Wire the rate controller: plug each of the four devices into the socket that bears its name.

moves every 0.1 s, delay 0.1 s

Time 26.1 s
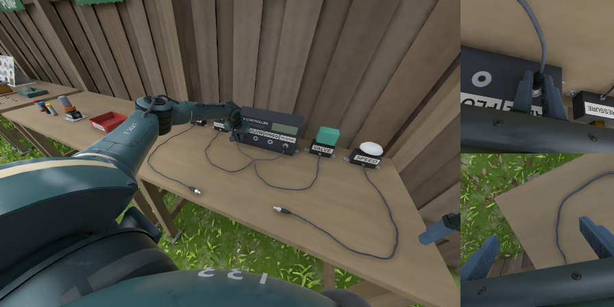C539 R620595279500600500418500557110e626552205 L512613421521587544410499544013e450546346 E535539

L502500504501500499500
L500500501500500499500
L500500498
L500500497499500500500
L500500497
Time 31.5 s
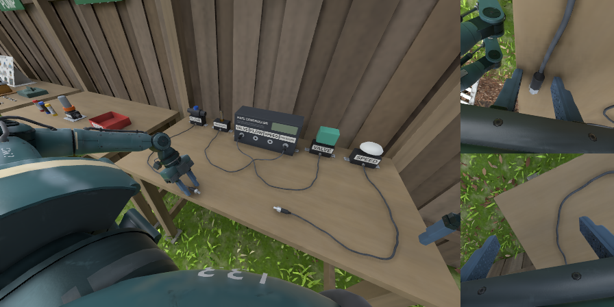C539 R620595279500600500418500557110e625552205 L463625344543587475550500586040e391544311 E535539

hold
hold
hold
hold
hold
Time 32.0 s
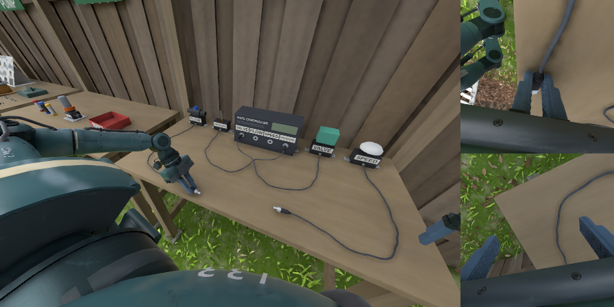C539 R620595279500600500418500557110e625552205 L463625344543587475550500586013e391544311 E535539

hold
L503495502
L506487504500499500500
L511477508500494500500
L517470513500488500500
L525469520500481500500
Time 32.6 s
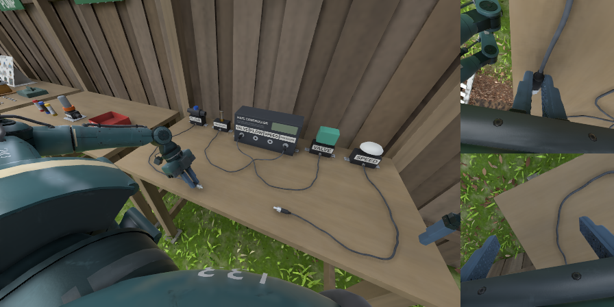C539 R620595279500600500418500557110e625552205 L467616348545587479542500591013e391544311 E535539

L532472526500477500500
L535481528499475500500
L536490528499474500500
L535496528500473500500
L534498528500473500500
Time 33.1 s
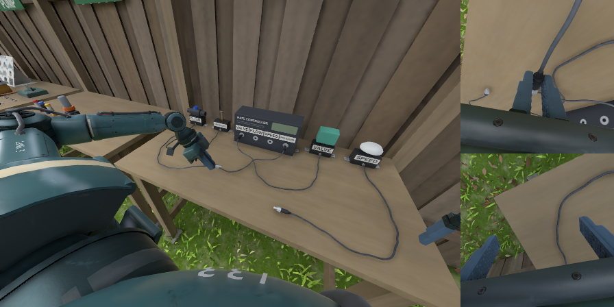C540 R620595279500600500418500557110e625552205 L485607362549587501497500600013e398544320 E535539

L532500527500473500500
Re500501500 L531500526500474500500e526496523
L531500526500474499500e529494523
L531499527500473500500
L532500527499473500500
